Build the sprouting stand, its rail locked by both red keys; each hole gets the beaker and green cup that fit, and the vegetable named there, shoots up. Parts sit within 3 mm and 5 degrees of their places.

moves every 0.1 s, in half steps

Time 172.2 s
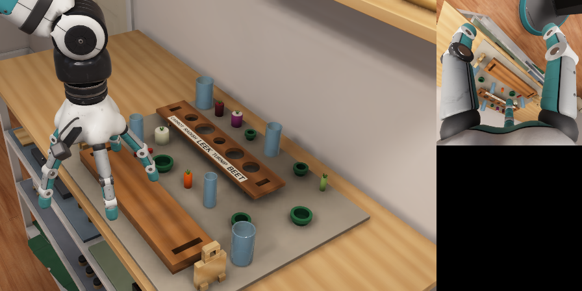C536 R458641414500600500458500591158t500410647i585472647m553573647r447573647l415472647e374526391

R498498498
B503502502
B510507506
B520513511
B530519516
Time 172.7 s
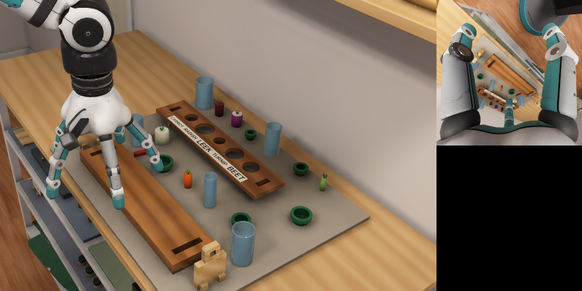C536 R460641422500600500456500590158t500410647i585472647m553573647r447573647l415472647e376526396

R505502506 B537525521
B543529524
B546530526
B546531526
B545530526
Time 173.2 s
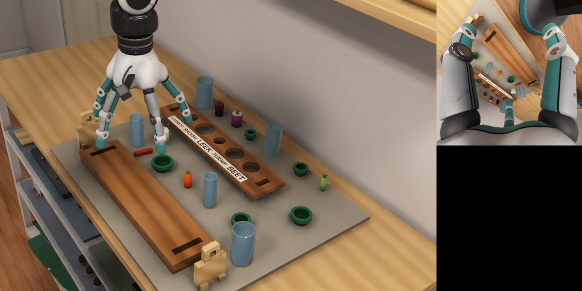C536 R471641459500600500447500585158t500410647i585472647m553573647r447573647l415472647e389526423

B541528524
B536524521
B529519516
B520513511
B510506506
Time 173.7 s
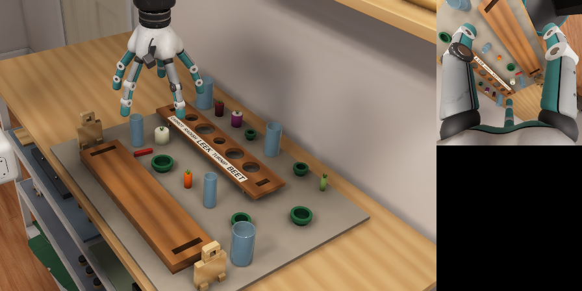C536 R476641484500600499442500581158t500410647i585472647m553573647r447573647l415472647e396526445

hold
hold
hold
hold
hold
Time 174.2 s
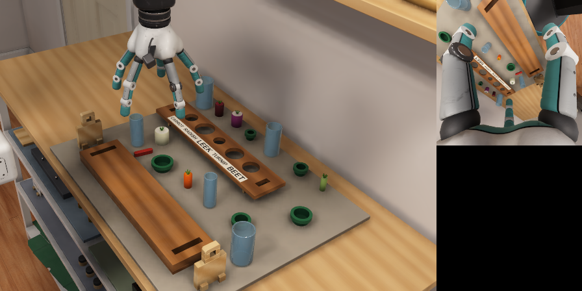C536 R476641483500600500442500581158t500410647i585472647m553573647r447573647l415472647e397526446

hold
hold
hold
R500504498
R500516498e500518500
R500534498e498536500
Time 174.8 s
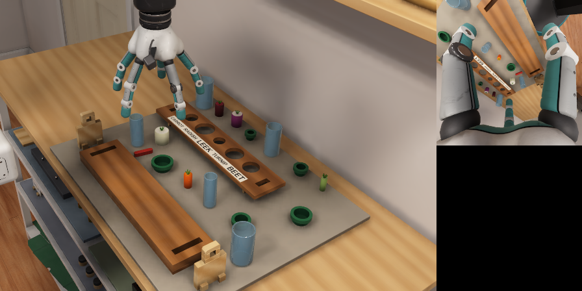C536 R476643483500600500442500581158t500410647i585472647m553573647r447573647l415472647e397528446

R498546496e500544500
R498548498e504542502
R500544498e502540502
R500540498e500540500
R500538496e500540500
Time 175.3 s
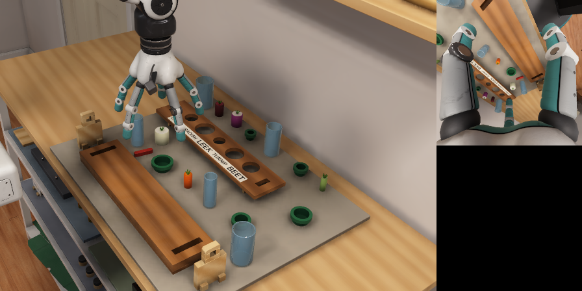C536 R476656483500600500442500581158t500410647i585472647m553573647r447573647l415472647e398539446

R500532496e496538498
R500518498e492532497
hold
hold
hold
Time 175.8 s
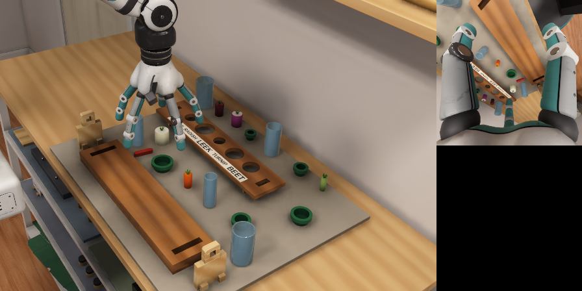C536 R476660483500600500442500581158t500410647i585472647m553573647r447573647l415472647e397546446

hold
R500496496
R501486492t500504500i496501500m498497500r502497500l504501500
R508480481t500507500i493502500m496494500r504494500l507502500
R527502451t500510500i491503500m494492500r506492500l509503500
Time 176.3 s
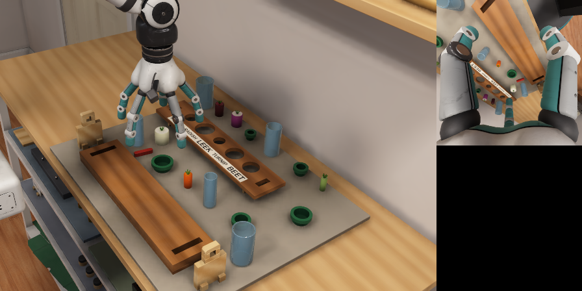C536 R477658480500600500442500581153t500415647i580474647m550568647r450568647l420474647e396545445

R544530421t500510500i490503500m494491500r506491500l510503500
R552550404t500509500i490503500m494491500r506491500l510503500
R553556398t500507500i490504500m494491500r506491500l510504500
R555558396t500505500i490504500m493491500r507491500l510504500
R555558398t500505500i490504500m493491500r507491500l510504500
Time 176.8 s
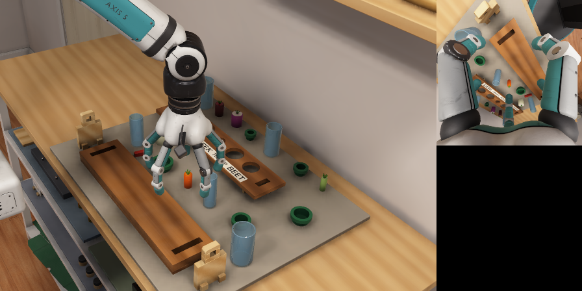C536 R492672454499600500442499581123t500428647i566479647m540555647r460555647l434479647e409549443

R555558398t500506500i490503500m493491500r507491500l510503500
R554556400t500507500i489503500m493491500r507491500l511503500
R545554415t500508500i489503500m493491500r507491500l511503500
R535552434t500509500i489503500m493491500r507491500l511503500
R518544462t500509500i489504500m493490500r507490500l511504500
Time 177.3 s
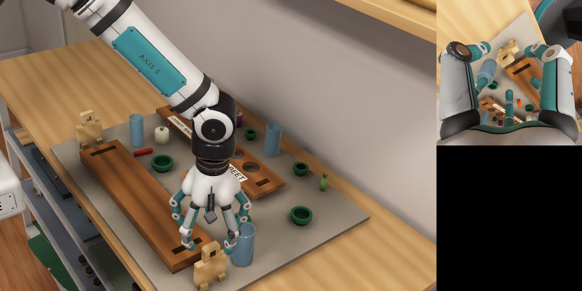C536 R505688432499600500442499581094t500439647i550483647m531542647r469542647l450483647e428557437

R506532485t500509500i489504500m493490500r507490500l511504500
R500514496t500509500i489504500m496495500r504495500l511504500
Rt500510500i495502500m497495500r503495500l505502500
Rt500510500i496501500m498497500r502497500l504501500
Rt500511500
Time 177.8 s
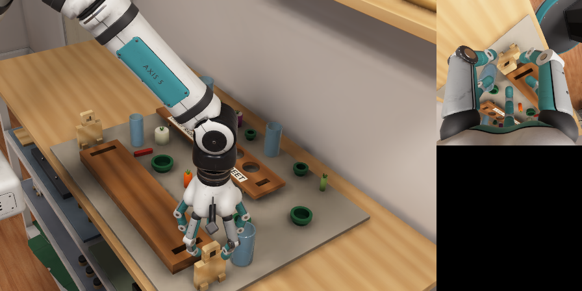C536 R505691431500600500442500581071t500453647i540487647m525534647r475534647l460487647e431559436

Rt500504499i492502498m495494498r505494498l508502498
Rt500513496i479507493m487483493r513483493l521507493
Rt500502500i500500499m500500499r500500499l500500499
R496498498i505498501m503504501r497504501l495498501
hold
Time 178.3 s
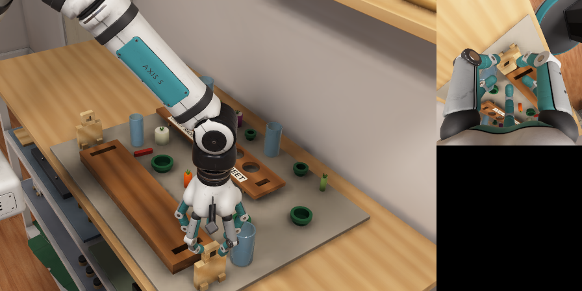C536 R505691431500600500442500581059t500460647i535489645m521530645r479530645l465489645e431559436

Ri506498502l494498502
hold
R498498500
R498502500t500504500i497501500m499498501r501498501l503501500
R498510500500498500500t500506500i495502500m498497501r502497501l505502500
R498518500m498496500r502496500
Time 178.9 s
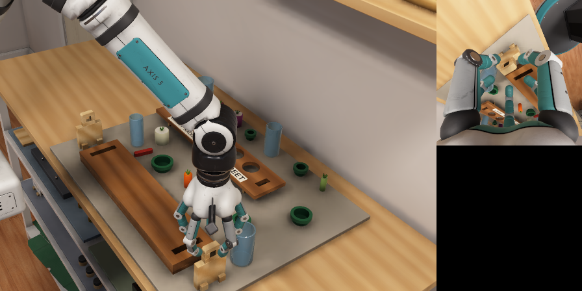C536 R505692431500600500442500581060t500463647i536488647m522531647r477531647l464488647e431559436

R500522500t500506500i495502500m497495500r503495500l505502500
R500520500t500506500i495502500m497495500r503495500l505502500
R498514500t500506500i495502500m497496500r503496500l505502500
R498508500t500506500i495502500m496496500r504496500l505502500
R498504498t500506500i495502500m496495500r504495500l505502500
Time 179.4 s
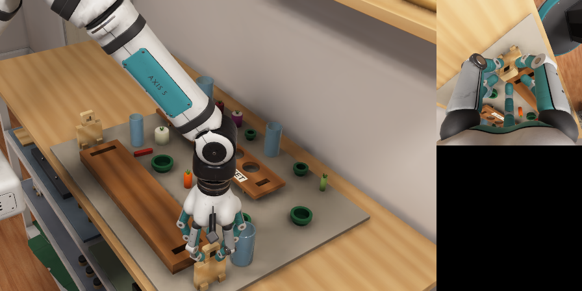C536 R505697431500600500441500581045t500471647i529491647m518525647r482525647l471491647e434561436

Rt500506500i495502500l505501500
Rt500506500i495501500m497495500r503495500l505501500
Rt500506500i495501500m497495500r503495500l505501500
Rt500506500i499500500m497495500r503495500l501500500
Rt500506499m496495499r504495499
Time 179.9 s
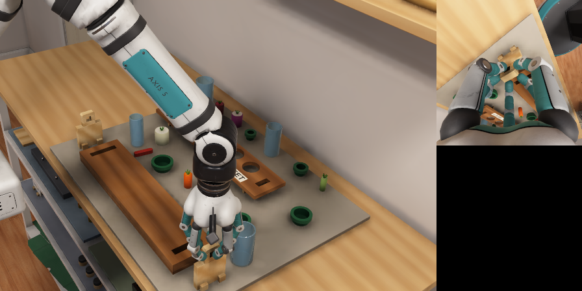C536 R505697431500600500441500581028t500480647i525492648m514519647r486519647l475492648e434561436

Rt500506499m496495499r504495499
Rt500505500m496495500r504495500
Rt500504500m497496500r503496500
Rt500499500m497496500r503496500
Rt500503498i495501498m498497498r502497498l505501498
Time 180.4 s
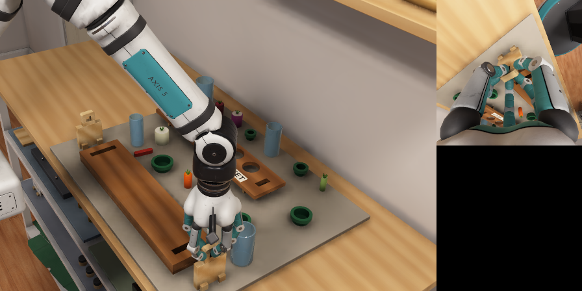C536 R505697431500600500441500581015t500485647i525492647m509513647r491513647l475492647e434561436

Rt500511493i484505492m492488491r508488491l516505492
Rt500519489i474508485m486481484r514481484l526509485
Rt500522486i470509481m485477480r515477480l529510481
Ri471508482m487478482r514478482l529508482
R496492500t500520487r513478482
R496478502l529506483
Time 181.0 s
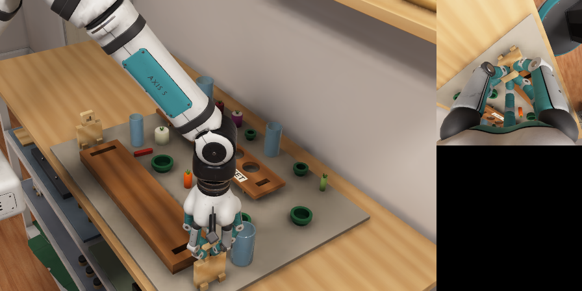C536 R505696431500600500441500581010t500488646i523494646m506512645r494511645l477494646e434561436

R493460511504500504500m488478483r512478483
R483438530510500515500
R473436549515502525500
R470462558519504530500
R475492551517504528500i471506482m489478483r511478483l529507482
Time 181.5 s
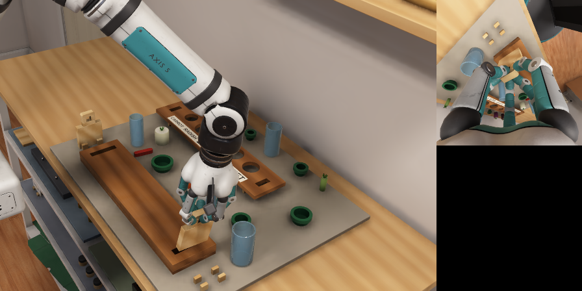C536 R499684443482598511445480581010t500487646i523494646m506511645r493511645l477493646e431559437

R485514530
R493520509
R496510500502500502500m490478483
hold
hold
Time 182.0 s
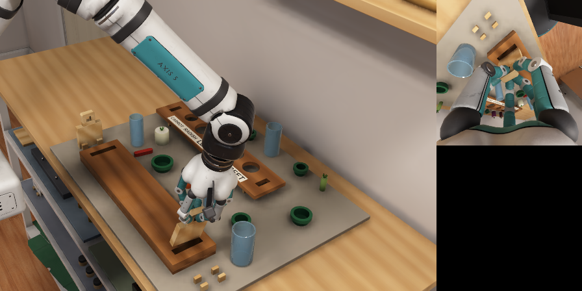C536 R498687445477596514446476581010t500487646i523493646m506511645r493511645l477493646e434561438

R498502500500500498500m491478484r510478484
R498506500498498496500
R496508500496496496500
R494508503496498496500
R496508500498498496500
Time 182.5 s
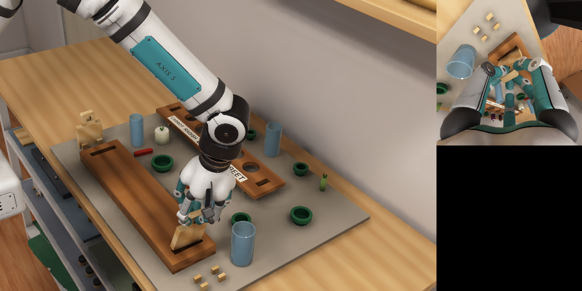C536 R498689446480597511444479580010t500487646i523493646m507511645r493511645l477493646e434561439

R498506498
R498506498i470507481m492478485r509478484l530506481
hold
R502502498
R504502498t500521486m493478485r508478485
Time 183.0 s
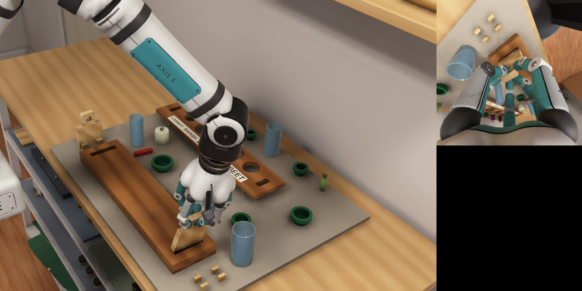C536 R498690445480597511444480580010t500487646i523493646m507511645r493511645l477493646e434561439

R504502498
R504502500
R502502504498500498500
R499504508493500495500i470507481m493479486r507478486
R493506511491500493500
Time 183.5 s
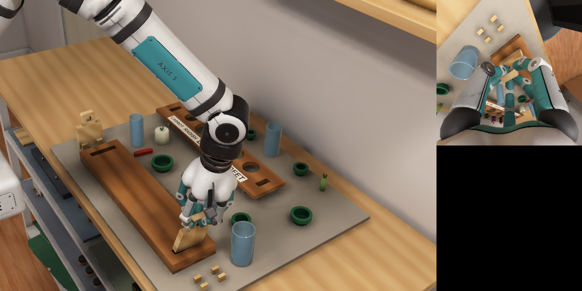C536 R499690445482598508443483580009t500487646i523492646m507510645r494511645l477493646e435561439

R491508511491500493500
R491510511493500493500m494479487r505479486
R489512511493500491500
R487514511493500491500
R487516511495498490500t500521487i471510482m485479482r514479482l528509483
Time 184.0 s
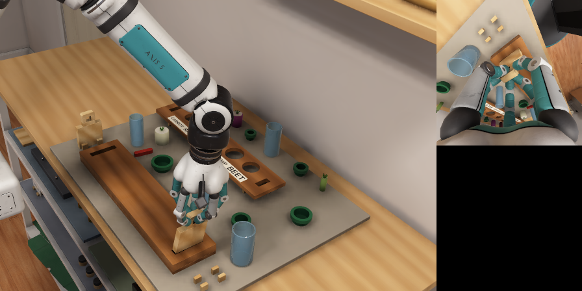C536 R497690447490599501441493581009t500486646i523492646m508510645r494510644l478493646e430558442

R489518509495498490500
R504500500500500504500
hold
hold
hold
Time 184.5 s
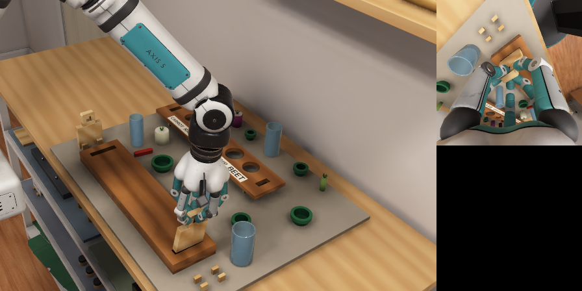C536 R497690447489599501441493581009t500487646i523493646m507511645r495511644l478494646e430558442

hold
hold
R500496498502502500500
R499492494504504502500
R501492492507506507500
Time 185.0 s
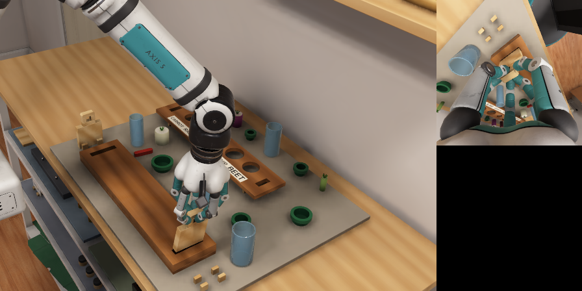C536 R497689447487599503443490582009t500487646i523493646m507511645r495511644l478494646e430558441

R503492490507506511500
R503494492507504509500
R501494494505504506500
R500496496
hold
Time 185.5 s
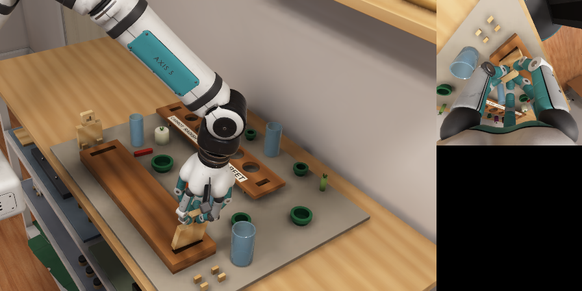C536 R498688445482598508447484583009t500487646i523493646m507511645r495511644l478494646e432560439

hold
Ri471508482l528507482
R498502500500500502500
R498506500500498502500
R500508498
R500506498
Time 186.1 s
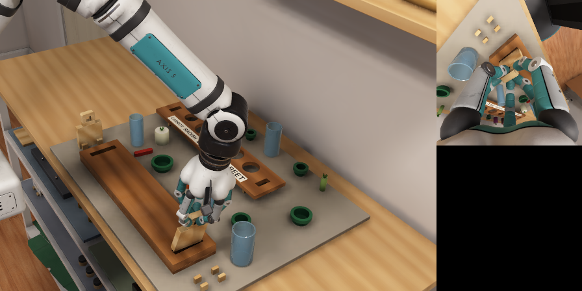C536 R498690445481598507446483583009t500487646i523493646m507511645r495511644l478494646e434561440

R498504498
R498502498
R502500498
R504500498
R504500498
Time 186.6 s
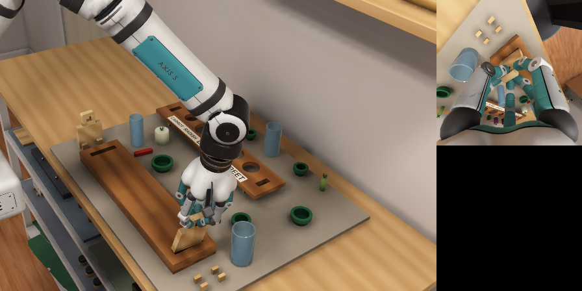C536 R499690445480598508446483583009t500487646i523493646m507511645r495511644l478494646e435561439

R504500498
R502502502498500498500
R499502506493500495500
R493502511491500493500
R491504511491498491500
